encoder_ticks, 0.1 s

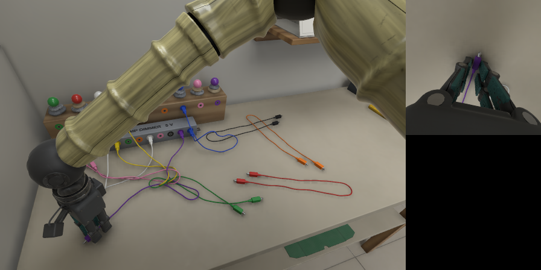R joints 115 26 45 104 -72 -54 -37, 723 -91 818, -1 0 -100, 98 18 -1, 19. Torso joints 597. Base. Camera 371 -55 1351, 48 -58 -66, -75 -66 4
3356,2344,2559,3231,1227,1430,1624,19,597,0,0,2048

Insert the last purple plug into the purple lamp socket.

3355,2344,2559,3231,1227,1430,1624,0,597,0,0,2048
